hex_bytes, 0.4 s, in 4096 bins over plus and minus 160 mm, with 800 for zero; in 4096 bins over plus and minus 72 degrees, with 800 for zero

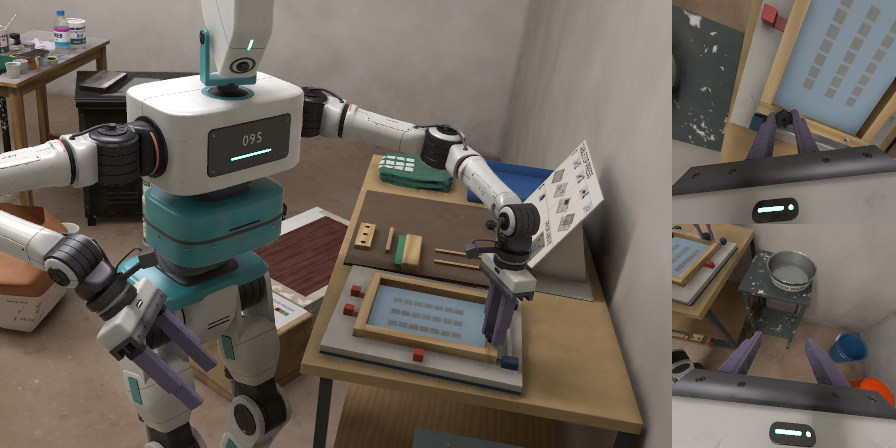R -139 727 893, 70 71 -6, -8 0 -100, 80. L 398 834 1238, 0 100 0, -32 0 95, 29. Base. Camera 1719, 4 45 89, 100 -9 0

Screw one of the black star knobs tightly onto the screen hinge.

8008008008008008005F17FE7FE8018057F7C20FFC800800800
